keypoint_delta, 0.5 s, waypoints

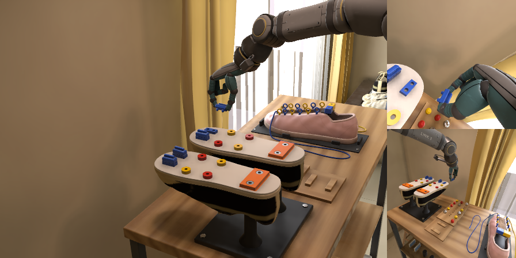R 45 406 1013, -9 99 -6, -81 -3 59, 14, tips 13 21 104, 12 58 105, 6 38 53. Base. Camera 612, -2 42 91, 100 6 0

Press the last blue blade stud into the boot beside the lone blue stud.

R465500447548488594571489576t501516495i503483495m500500500 B500500500
